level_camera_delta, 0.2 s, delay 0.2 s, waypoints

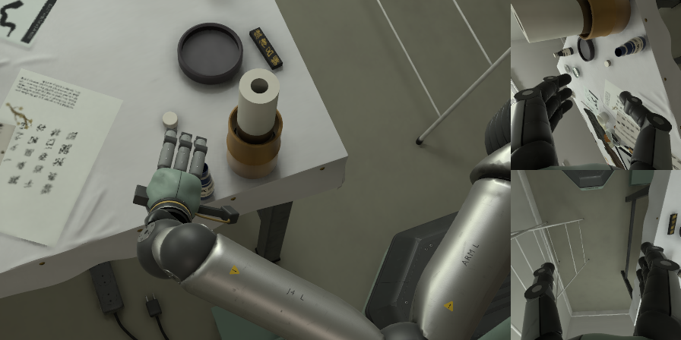R 431 1008 991, 0 100 0, -93 0 -36, 126, tips 0 -75 145, 23 74 147, 0 74 147, -23 74 147. L -69 1118 506, -1 62 78, -28 75 -60, 73, tips 0 46 145, 23 -45 147, 0 -45 147, -23 -45 147. Camera 2094, 4 91 41, 100 -5 0

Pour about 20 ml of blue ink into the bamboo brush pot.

R500500500500500500500 L501514495507483478501t500501500i500499500m500499500r500499500
